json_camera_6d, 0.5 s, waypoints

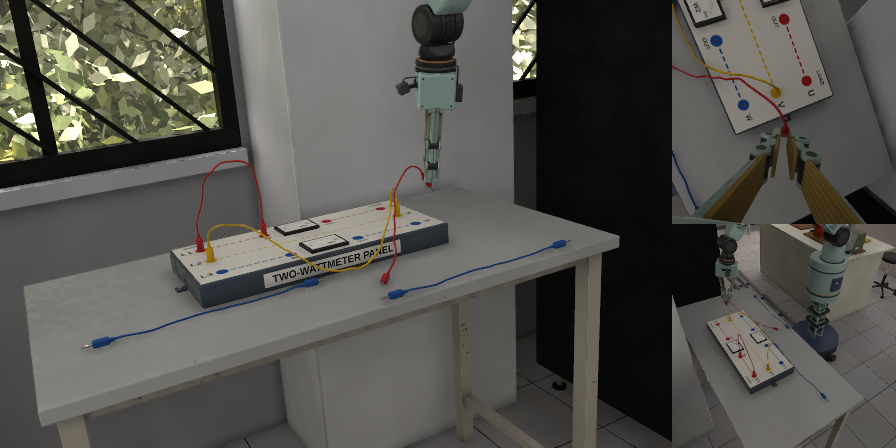R 225 -124 1573, 2 91 41, 4 -41 91, 11. Camera 521, -9 -95 -30
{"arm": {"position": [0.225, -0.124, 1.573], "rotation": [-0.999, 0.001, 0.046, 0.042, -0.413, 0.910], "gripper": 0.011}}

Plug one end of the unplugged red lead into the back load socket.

{"arm": {"position": [0.139, -0.126, 1.619], "rotation": [-0.899, -0.435, 0.049, 0.212, -0.336, 0.918], "gripper": 0.000}}
